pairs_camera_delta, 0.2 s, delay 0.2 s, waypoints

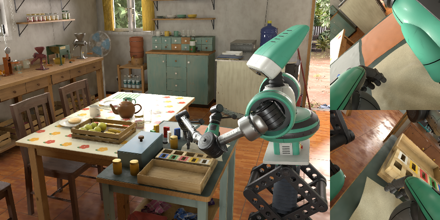R 269 213 1880, 1 96 30, -35 28 -89, 92, tips 15 -5 125, 21 100 126, 5 104 125, -13 99 122, -28 99 105. L 148 192 1961, 3 96 29, -36 28 -89, 84, tips 15 2 124, 21 -96 126, 4 -97 126, -13 -96 122, -27 -93 108. Base. Camera 1594, -2 -96 -29

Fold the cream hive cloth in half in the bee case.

R: position x=+6 y=-22 z=+11 rotation rx=+0.2 ry=+0.0 rz=-0.3 grip=-14 thumb thumb_x=+0 thumb_y=+6 thumb_z=+1 index index_x=+0 index_y=-4 index_z=+1 middle middle_x=+0 middle_y=-6 middle_z=+0 ring ring_x=+0 ring_y=-1 ring_z=+0 little little_x=+0 little_y=-1 little_z=+1 | L: position x=+3 y=-19 z=-1 rotation rx=+0.0 ry=+0.0 rz=+0.0 grip=-1 thumb thumb_x=+0 thumb_y=+0 thumb_z=+0 index index_x=+0 index_y=+0 index_z=+0 middle middle_x=+0 middle_y=+1 middle_z=+0 ring ring_x=+0 ring_y=+0 ring_z=+0 little little_x=-1 little_y=-3 little_z=-2 | base forward=+0 left=+0 turn_left=+0.0
